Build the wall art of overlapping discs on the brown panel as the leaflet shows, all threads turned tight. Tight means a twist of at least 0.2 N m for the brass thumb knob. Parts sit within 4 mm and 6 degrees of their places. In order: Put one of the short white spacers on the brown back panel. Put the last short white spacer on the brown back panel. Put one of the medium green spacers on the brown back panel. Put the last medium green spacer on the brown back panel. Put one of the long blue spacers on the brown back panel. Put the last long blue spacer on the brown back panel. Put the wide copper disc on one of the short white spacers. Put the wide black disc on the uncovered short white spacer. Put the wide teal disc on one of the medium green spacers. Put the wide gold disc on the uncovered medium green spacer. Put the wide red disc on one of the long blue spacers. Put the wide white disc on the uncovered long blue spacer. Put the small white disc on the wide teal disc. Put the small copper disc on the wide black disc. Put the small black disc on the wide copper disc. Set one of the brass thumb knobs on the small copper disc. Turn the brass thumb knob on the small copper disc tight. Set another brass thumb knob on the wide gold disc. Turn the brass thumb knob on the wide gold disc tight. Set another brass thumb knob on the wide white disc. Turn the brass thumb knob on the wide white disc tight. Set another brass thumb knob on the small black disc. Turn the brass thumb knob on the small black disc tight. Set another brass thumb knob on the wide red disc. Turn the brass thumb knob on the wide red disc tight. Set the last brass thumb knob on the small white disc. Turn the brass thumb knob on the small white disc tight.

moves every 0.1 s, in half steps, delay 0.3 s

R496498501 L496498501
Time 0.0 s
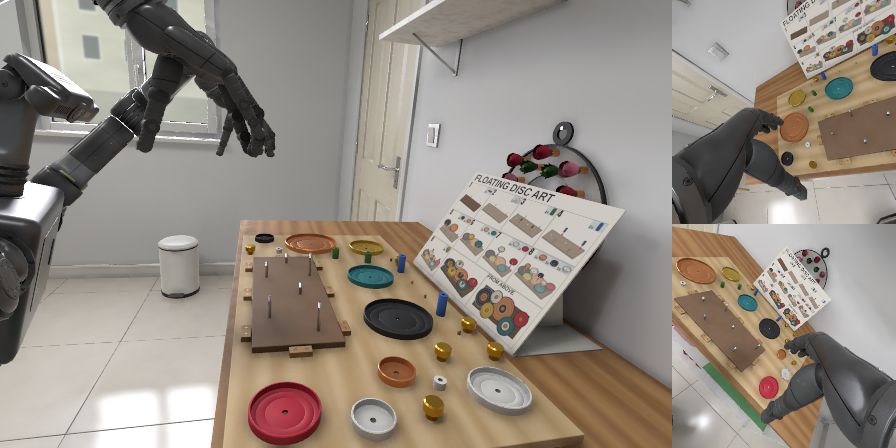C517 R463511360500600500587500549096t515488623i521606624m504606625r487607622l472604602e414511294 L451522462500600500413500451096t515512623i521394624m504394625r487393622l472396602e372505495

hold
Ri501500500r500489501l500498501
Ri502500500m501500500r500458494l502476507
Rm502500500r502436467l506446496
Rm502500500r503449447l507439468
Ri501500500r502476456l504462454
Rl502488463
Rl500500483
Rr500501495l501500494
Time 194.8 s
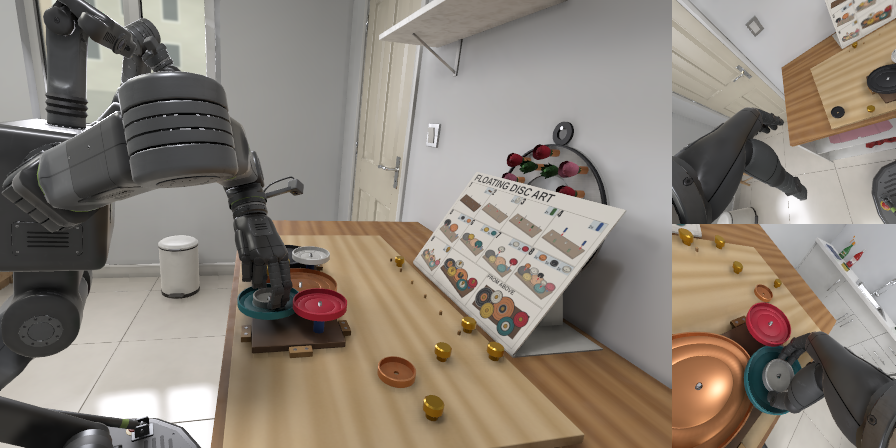C517 R479576393500600500554500416049t516513624i524577625m506577625r490543556l478541551e466507340 L398507514500600500412500453096t515512623i521394624m504394625r487393622l472396602e335502555

Rt500498500i500503500m500503500
Rt500494500i500507500m500507500r500499502l500499502
Rt500496500i500507500r500500504l501498505
Rt500498500r500499504l500499504
Rr500497504
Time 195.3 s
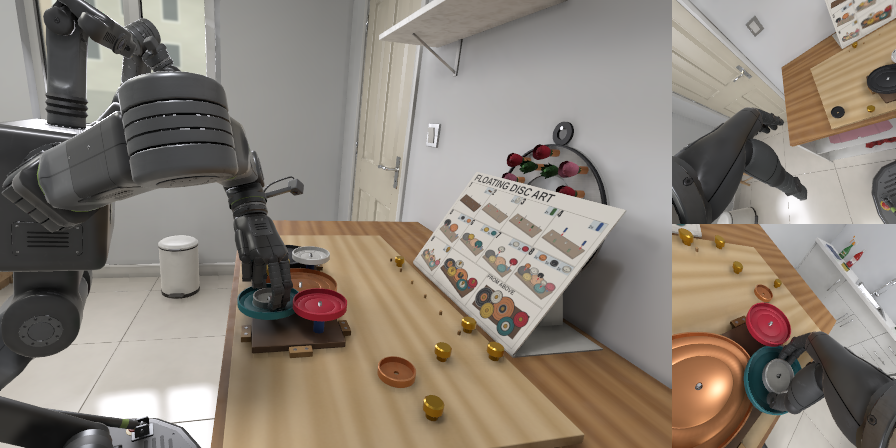C517 R479576393500600500554500416055t515510624i524580625m506580625r490543556l478541551e466507340 L398507514500600500412500453096t515512623i521394624m504394625r487393622l472396602e335502555

R500496500r500498504l500500502
R500494500r500499505
R500480500
R500460500500498500500l501500502
R514448493500490500500
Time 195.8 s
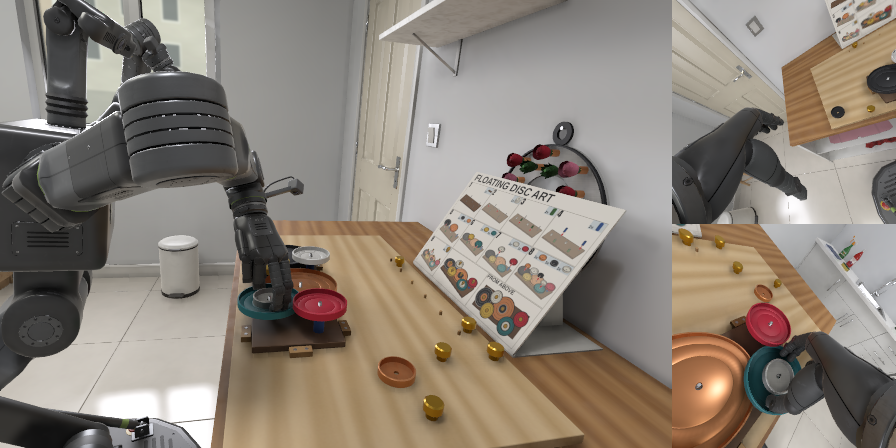C517 R479576393500600500554500416065t515506624i524587625m506586625r490540562l478540555e466507340 L398507514500600500412500453096t515512623i521394624m504394625r487393622l472396602e335502555

R541456478500476500500
R563470464500464500500l500500501
R572486458500460500500
R570496459499458498500
R565500463499458498500
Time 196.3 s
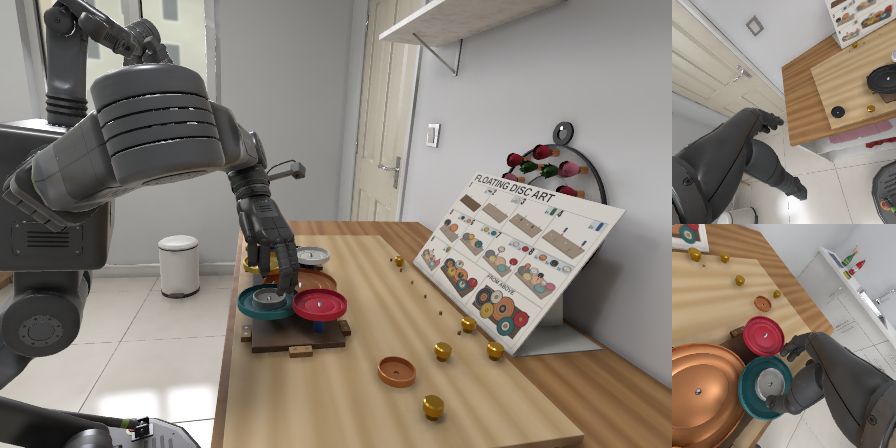C517 R482567392500600500560500420065t515507624i524587625m506586625r490540566l479540558e462507335 L398507515500600500412500453096t515512623i521394624m504394625r487393622l472396602e335502555

R564500466499458498500l501499501
R563500468499458498500
R561500469499456498500
R560500467499458498500
R562498466499458498500
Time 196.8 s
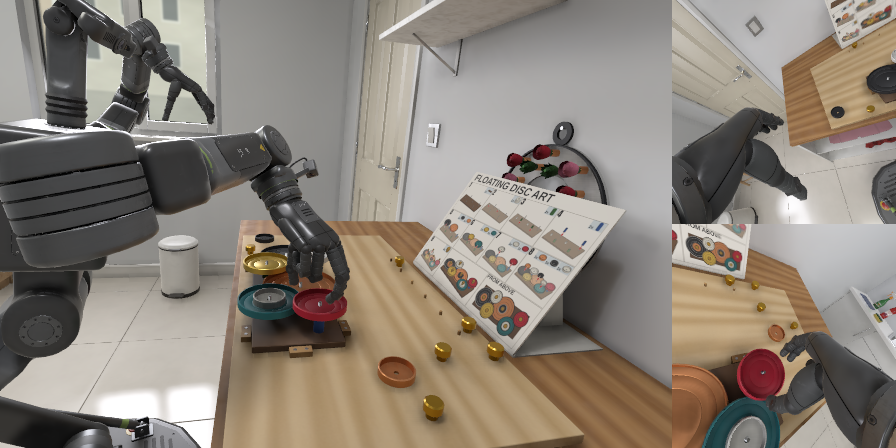C517 R500565382499600500585501447065t515507624i524587625m506586625r490540566l478539559e453520320 L398507514500600500412500453096t515512623i521394624m504394625r487393622l472396602e335502555

R564498466501458497500
R568500464501456497500
R573506462500456500500
R570518463500462500500
R557544470501470497500
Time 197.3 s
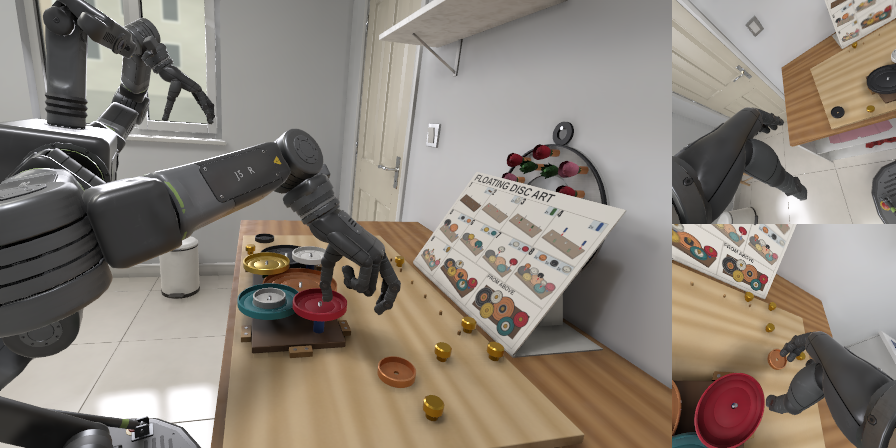C517 R516565373500600500598500482065t515507624i524587625m506586625r490540566l479539560e446530314 L398507514500600500412500453096t515512623i521394624m504394625r487393622l472396602e335502555

R538562482501480497500
R516560492499490498500
R504544500
R499524503
R499510503
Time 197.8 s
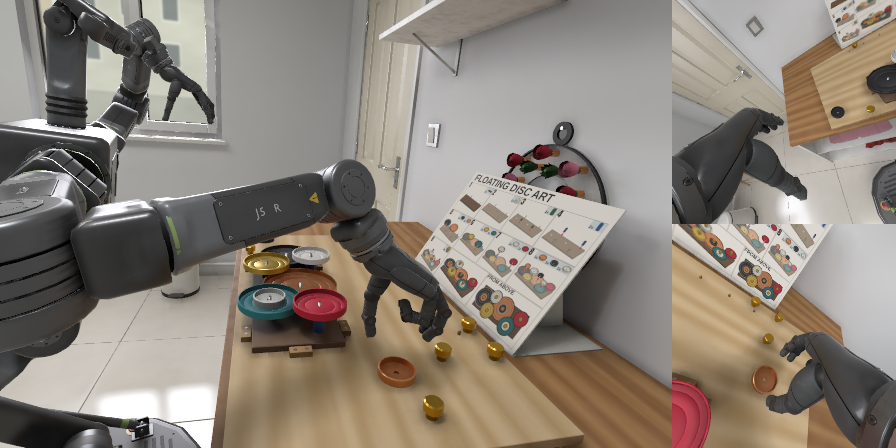C517 R531573364500600500599500512065t515507624i524587625m506586625r490540566l479539560e445532313 L398507514500600500412500453096t515512623i521394624m504394625r487393622l472396602e335502555

hold
hold
hold
hold
hold
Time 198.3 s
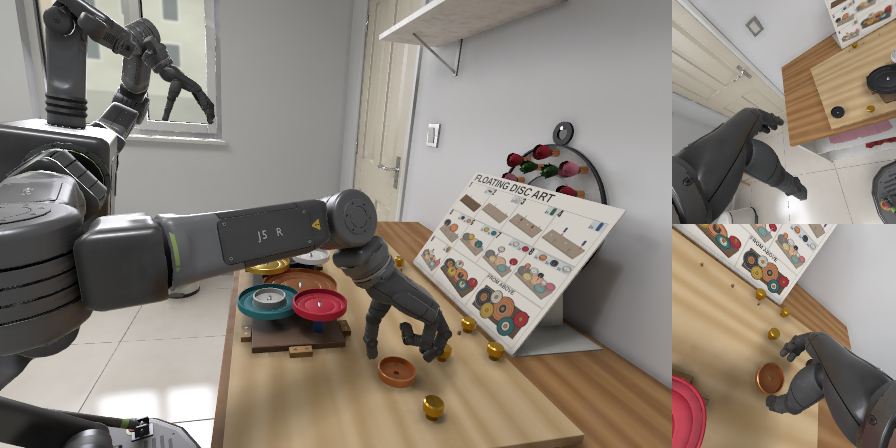C517 R532580364500600500599500513065t515507624i524587625m506586625r490540566l479539560e445533313 L398507514500600500412500453096t515512623i521394624m504394625r487393622l472396602e335502555

R499498503
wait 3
R499512503t500499500i500501500m500502500
R499528503
R499532503
R499526503
R501516502
R500508500
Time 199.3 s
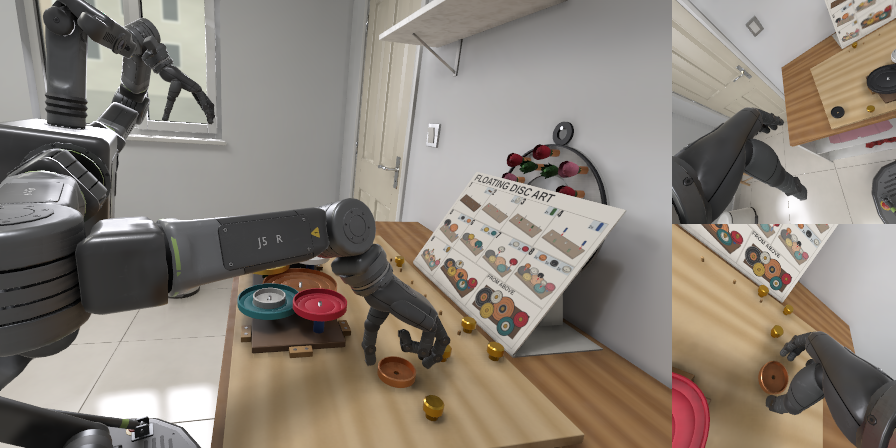C517 R531583365500600500599500513067t515506624i524587625m506588625r490540566l479539560e445533313 L398507514500600500412500453096t515512623i521394624m504394625r487393622l472396602e335502555

R500502500
hold
hold
hold
Rt500506500i500494500m500495500
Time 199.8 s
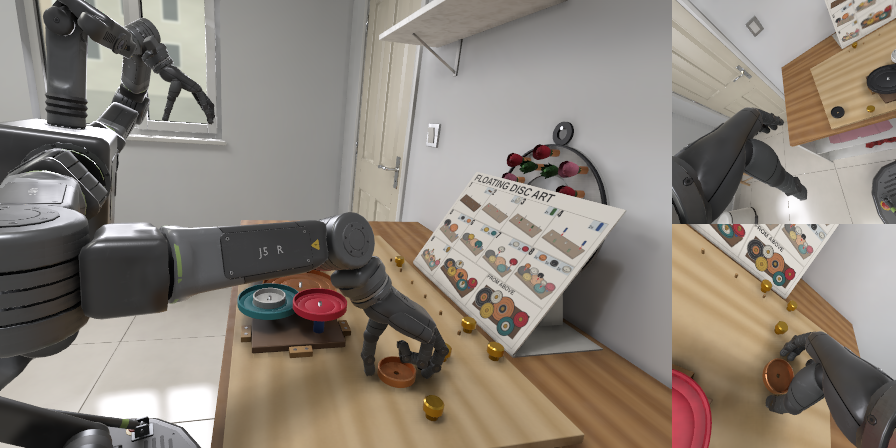C517 R531587364500600500599500513067t515506624i524588625m506588625r490540566l479539560e445533313 L398507514500600500412500453096t515512623i521394624m504394625r487393622l472396602e335502555

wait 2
Rt500504500i500495500m500495500
Rt500504500i500495500
Rt500504500i500495500m500496500
Rt500499500i500501500m500496500
Ri500501500m500496500
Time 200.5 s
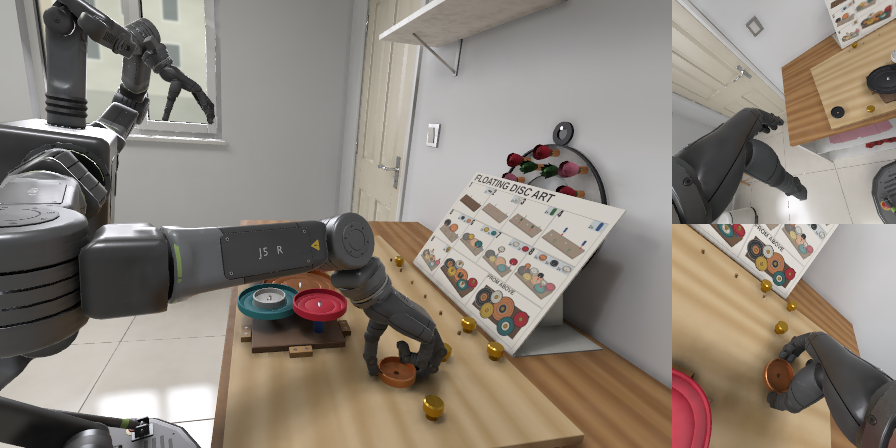C517 R531587364500600500599500513055t515512624i524581625m506583625r490540566l479539560e445533313 L398507514500600500412500453096t515512623i521394624m504394625r487393622l472396602e335502555

R499498503t500503500i500498500m501500500
Rt500511499i499495500m500498500r500500498l500501498
Rt501516498i499492499m500496499r500500497l500500497
Rt501515498m500494499l501500497
Rt501515498i499491499m500492498r500500497l501501497
Rr500500497l501501498
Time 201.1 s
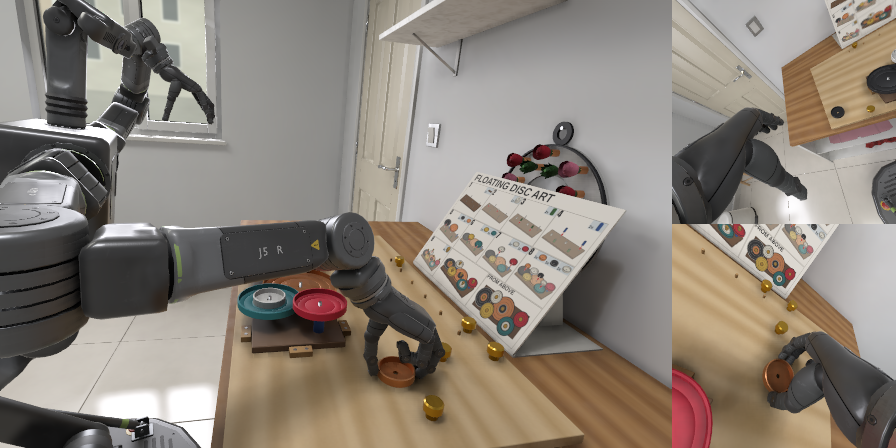C517 R531587365500600500599500513051t515513624i524579625m506579625r490540566l479539559e445533313 L398507514500600500412500453096t515512623i521394624m504394625r487393622l472396602e335502555

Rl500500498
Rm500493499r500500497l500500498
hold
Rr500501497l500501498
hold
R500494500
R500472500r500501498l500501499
